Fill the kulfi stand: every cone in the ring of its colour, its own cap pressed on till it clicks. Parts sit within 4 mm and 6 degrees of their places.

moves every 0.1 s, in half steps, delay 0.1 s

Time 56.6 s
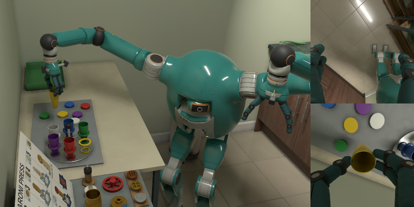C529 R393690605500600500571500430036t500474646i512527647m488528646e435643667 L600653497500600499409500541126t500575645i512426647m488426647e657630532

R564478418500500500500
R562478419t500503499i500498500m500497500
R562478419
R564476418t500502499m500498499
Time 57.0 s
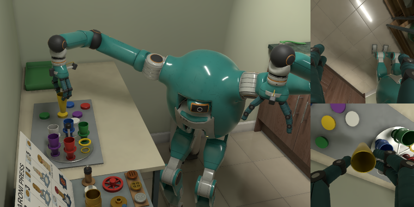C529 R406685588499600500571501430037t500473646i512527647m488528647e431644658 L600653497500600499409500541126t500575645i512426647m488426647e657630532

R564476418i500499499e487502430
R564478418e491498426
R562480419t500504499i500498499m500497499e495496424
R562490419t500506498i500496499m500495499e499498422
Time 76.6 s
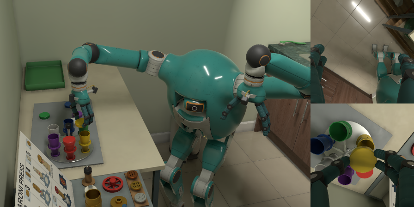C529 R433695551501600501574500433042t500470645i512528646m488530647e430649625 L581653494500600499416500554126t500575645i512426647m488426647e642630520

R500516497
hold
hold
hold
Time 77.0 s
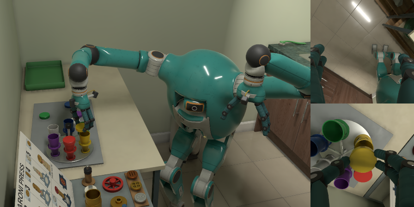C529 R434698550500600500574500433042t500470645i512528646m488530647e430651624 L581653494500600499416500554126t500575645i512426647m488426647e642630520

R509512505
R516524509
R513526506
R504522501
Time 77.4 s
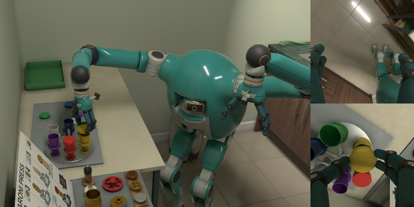C529 R436702551500600500574500433042t500470645i512528646m488530647e430652625 L580653494500600499416500554126t500575645i512426647m488426647e642630520

R500518500
R500514500
R500510500
R500510500
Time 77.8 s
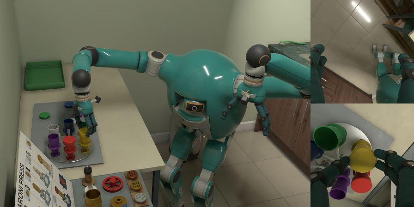C529 R436705551501600500574500433042t500470645i512528646m488530647e429654625 L580653494500600499416500554126t500575645i512426647m488426647e642630520

R500510500
R500508500
R500508500
R500508500500500500500
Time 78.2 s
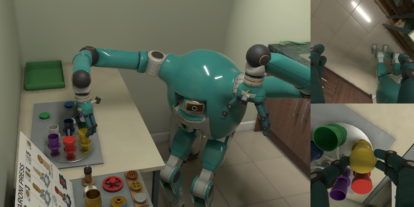C529 R436706551500600500574500433042t500470645i512528647m488530647e429654626 L581653495500600499416500554126t500575645i512426647m488426647e642630520

hold
hold
R501496498
R500484497
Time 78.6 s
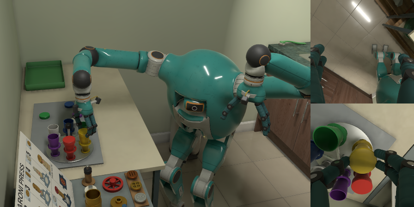C529 R436706551499600500574500432042t500470645i512528647m488530647e429654626 L581653495500600499416500554126t500575645i512426647m488426647e642630520

R492468493
R485458493
R490468494
R497486497
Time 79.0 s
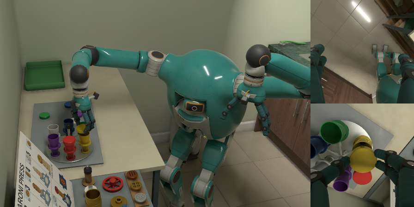C529 R434699550500600500574500432042t500470645i512528647m488530647e430652624 L581653494500600499416500554126t500575645i512426647m488426647e642630520

hold
hold
hold
R506512508
R511524512e496502517
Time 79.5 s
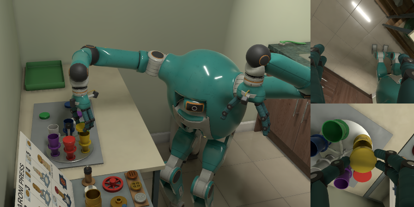C529 R434698550500600500574500433042t500470645i512528647m488530647e430652624 L580653494500600499416500554126t500575645i512426647m488426647e642630520

R508526509e497502513
R502522504
R502520501
R500514500
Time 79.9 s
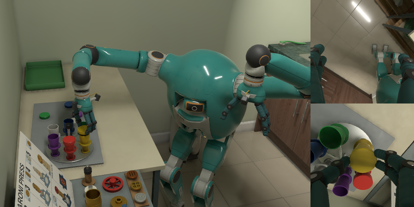C529 R435703552500600500574500433042t500470645i512528647m488530647e429653626 L581653495500600499416500554126t500575645i512426647m488426647e642630520

R500510500
R500508500
R500508500
R500508500
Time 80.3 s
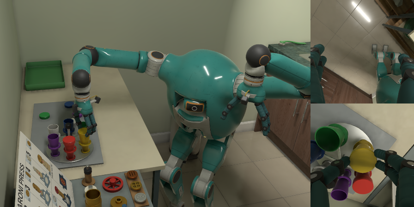C529 R435706552500600500574500433042t500470645i512528647m488530647e429654626 L581653495500600499416500554126t500575645i512426647m488426647e642630520

hold
hold
hold
R500502500t500507499i500495499m500493499
R500504500t500501500i500499500m500499500
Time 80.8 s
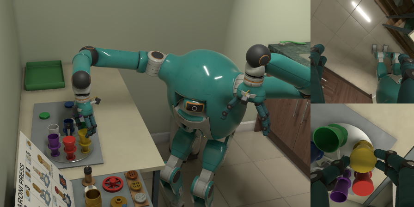C529 R435707552500600500574500433042t500470645i512528647m488530647e429654626 L580653494500600499416500554126t500575645i512426647m488426647e642630520

R500506500t500499500i500502500m500501500
Rt500498500i500503500m500503500
Rt500497500i500504500m500504500
R500496500t500494500i500507500m500506500
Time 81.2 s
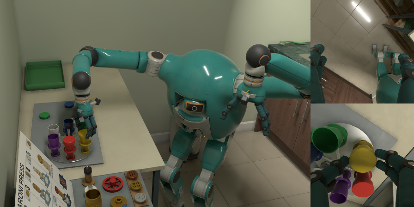C529 R435708552500600500574500433046t500468645i512530647m488532647e429654626 L580653494500600499416500554126t500575645i512426647m488426647e642630520

R497472503m500504500
R494448513500498500500
R482450545500496500500
R470470577500496500500
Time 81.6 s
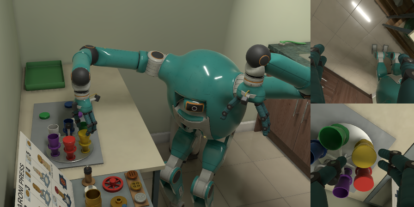C529 R435702553500600500574500433057t500463645i512536647m488537647e429653627 L580653494500600499416500554126t500575645i512426647m488426647e642630520

R461492596500496500500
R461508599500496500500
R461516599501494498500
R461518599501494498500
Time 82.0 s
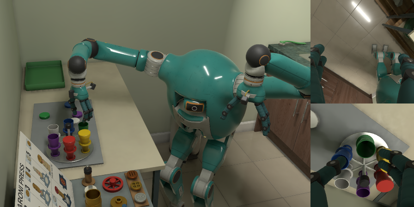C529 R427699572500600499576500435057t500462645i512537647m488537647e428650646 L580653495500600499416500554126t500575645i512426647m488426647e642630520

R461520599500496500500
R461520599500496500500
R461518599501494498500
R461518596
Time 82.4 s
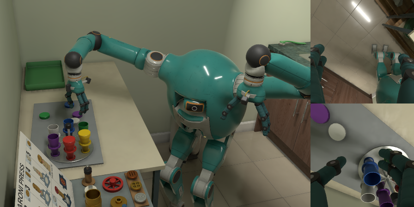C529 R419703593500600499579500438058t500462645i512537647m488537647e431648667 L580653495499600499416500554126t500575645i512426647m488426647e642630520

R461518596500496500500
R460518598500496500500
R461518599500494500500e538488560
R461520596
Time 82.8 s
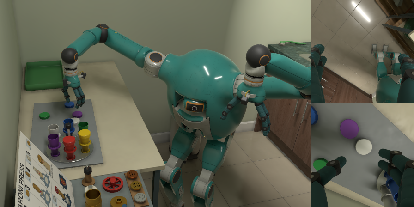C529 R410707614500600500581499441058t500462645i512537647m488537647e439643683 L581653494499600499416500554126t500575645i512426647m488426647e642630520

R463520595500496500500
R463522598502494501500
R463526595
R462532589500496500500
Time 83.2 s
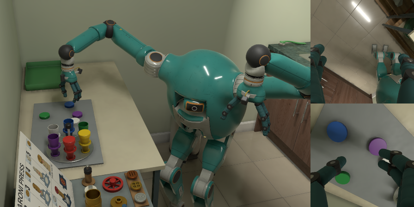C529 R402712635500600500583500444058t500462645i512537647m488537647e447641693 L580653494500600499416500554126t500575645i512426647m488426647e642630520

R472540566500496500500
R486544538
R495532514e497508503
R499514504
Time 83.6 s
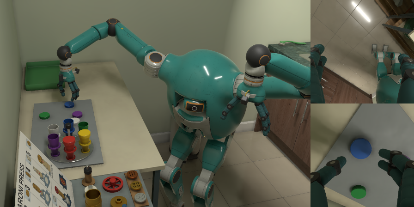C529 R396720649500600500584500446058t500462645i512537647m488537647e450640696 L580653495500600499416500554126t500575645i512426647m488426647e642630520

hold
hold
hold
R499518502
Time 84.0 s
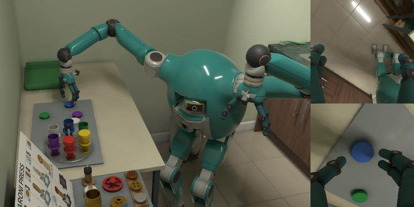C529 R396722649500600500584500446058t500462645i512537647m488537647e450641697 L581653494500600499416500554126t500575645i512426647m488426647e642630520

R500534503
R500538503
R500532500
R500518500
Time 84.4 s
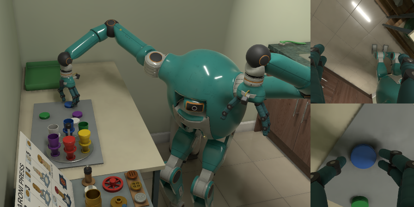C529 R396728650500600500584500446058t500462645i512537647m488537647e449641696 L580653494500600499416500554126t500575645i512426647m488426647e642630520

R500506500
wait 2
R500502500t500505500i500495500m500495500
hold
Rt500505500i500495500m500495500
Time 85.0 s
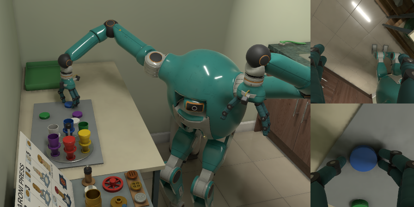C529 R396730650500600500584500446057t500463645i512536647m488536647e448642695 L581653494500600499416500554126t500575645i512426647m488426647e642630520

Rt500505500i500495500m500494500
Rt500505500i500495500
R500496497500498500500t500507499i500495499m500494499
R501474490500494500500t500518495i500487497m500486496
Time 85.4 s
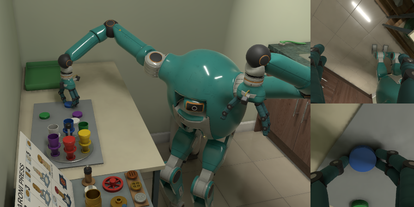C529 R396730650500600500584500446045t500468646i512530647m488531647e448642695 L581653494500600499416500554126t500575645i512426647m488426647e642630520

R504450477500488500500t500527490i500480494m500478493
R512442452500480500500t500523492i500483495m500481494
R519446424500470500500t500522493i500484496m500482495
R519454408501466498500t500519494i500485496m500483496
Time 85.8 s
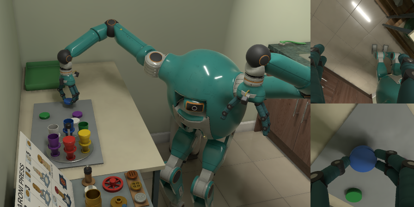C529 R397721645500600500589500454041t500471645i512529646m488530646e448641695 L581653495500600499416500554126t500575645i512426647m488426647e642630520

R520458404501468498500t500518495i500486497m500484496
R520460404500468500500t500517495i500487497m500485496
R522462402500466500500t500516496m500486497
R520464404498466499500i500488497
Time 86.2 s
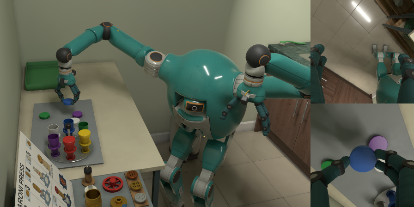C529 R402712624500600500597500477042t500471645i512529646m488530646e441643687 L580653494500600499416500554126t500575645i512426647m488426647e642630520

R520462404498468499500
R520462404500468500500t500515496i500489498m500487497
R523462403500468500500
R522464402500468500500
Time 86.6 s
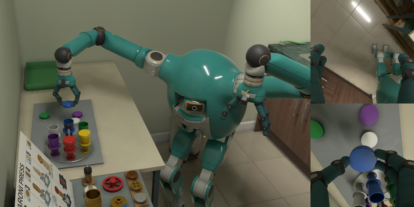C529 R406703604500600500600500502042t500470645i512529646m488530647e434646673 L580653495500600499416500554126t500575645i512426647m488426647e642630520

R520464404500468500500e479506415
R522468402500466500500e484502409
R522476405499468502500e490500411
R516502427498476499500
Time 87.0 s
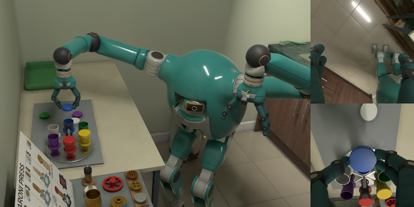C529 R411696583500600501597500526042t500470645i512529647m488530647e429648654 L580653494500600499416500554126t500575645i512426647m488426647e642630520

R510522455498484499500
R503524481500492500500
R500512494
hold
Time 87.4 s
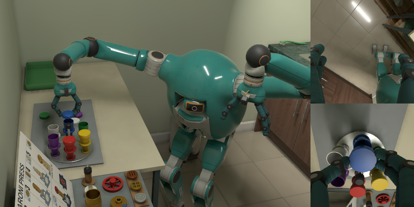C529 R414698572500600500592500538042t500470645i512529647m488530647e428649644 L580653494500600499416500554126t500575645i512426647m488426647e642630520

hold
Rt500514497i500490498m500488498
hold
R500502503
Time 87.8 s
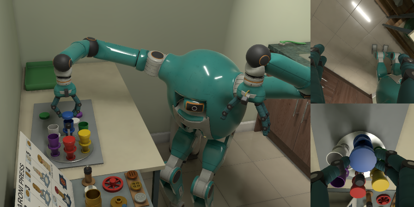C529 R414698572500600500592500538042t500470645i512529647m488530647e428650644 L580653494500600499416500554126t500575645i512426647m488426647e642630520

R501512508m500488497
R498522514t500513497
R498526511t500512497i500491498m500489498
R499524504
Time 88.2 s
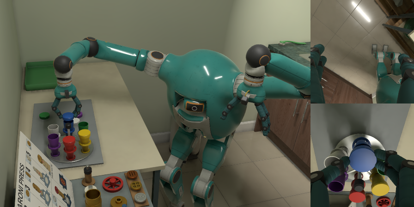C529 R413701574500600500592500538042t500470646i512529647m488530647e428650646 L581653494500600499416500554126t500575645i512426647m488426647e642630520

R500518500i500492498m500490498
R500514500
R500510500
R500510500
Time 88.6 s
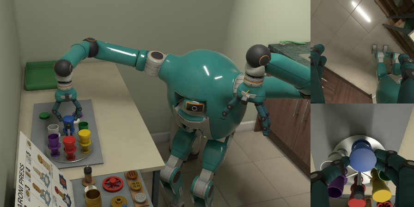C529 R413705574500600500592500538042t500470646i512529647m488530647e427651647 L581653494500600499416500554126t500575645i512426647m488426647e642630520

R500508500
R501506498
hold
hold
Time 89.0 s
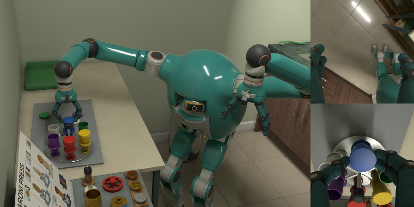C529 R413707574500600500592500538042t500470646i512529647m488530647e427652647 L580653494500600499416500554126t500575645i512426647m488426647e642630520

hold
R500502500t500506499i500496499m500495499
R500506500t500501500i500499500m500499500
Rt500498500i500501500m500502500
R500504500t500497500i500503500m500503500
R500502500t500497500i500504500m500504500
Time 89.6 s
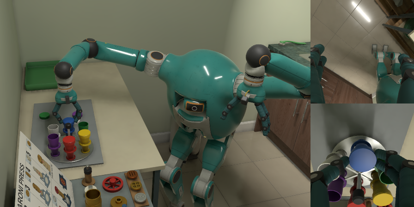C529 R413707574500600500592500538045t500468646i512530647m488531647e427652647 L580653494500600499416500554126t500575645i512426647m488426647e642630520

R499496502t500494500i500507500m500506500
R493474508
R483454517i500504500
R459464544500502500500m500501500
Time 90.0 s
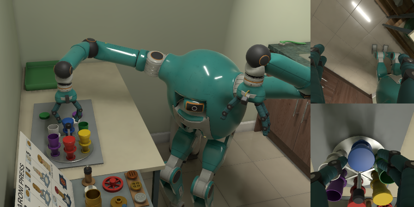C529 R413706574500600500592500538055t500463646i512535647m488536647e427652647 L580653494500600499416500554126t500575645i512426647m488426647e642630520

R438490568500504500500
R428510580500504500500
R426518582500504500500
R428520580500504500500
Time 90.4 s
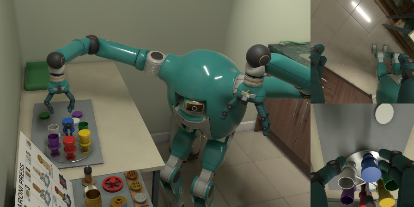C529 R401702587500600500593500536058t500462646i512537647m488537647e428650656 L580653495500600499416500554126t500575645i512426647m488426647e642630520

R428522580500504500500
R428524580500504500500
R429528579500504500500
R430538577502504501500
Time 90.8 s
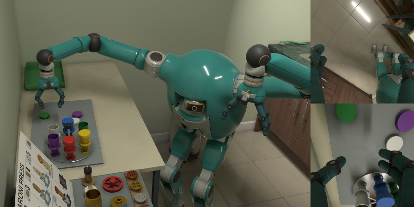C529 R386707604501600500594499534058t500462646i512537647m488537647e430650664 L581653495499600499416500554126t500575645i512426647m488426647e642630520

R438548568500504503500
R456554547
R476554527500502500500
R492536509e500504497
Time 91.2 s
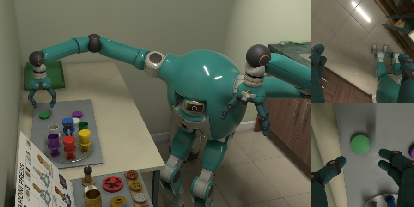C529 R373716618500600500595500531058t500462646i512537647m488537647e430653666 L580653495500600499416500554126t500575645i512426647m488426647e642630520

R499516502e500498497
Re501494498
R501502498
hold
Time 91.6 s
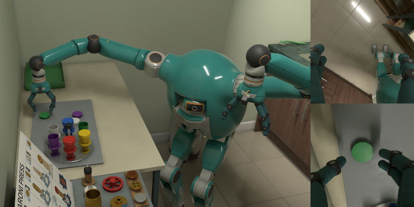C529 R372721619500600500595500531058t500462646i512537647m488537647e429653665 L581653494500600499416500554126t500575645i512426647m488426647e642630520

hold
R499516502
R497534503
R499540502
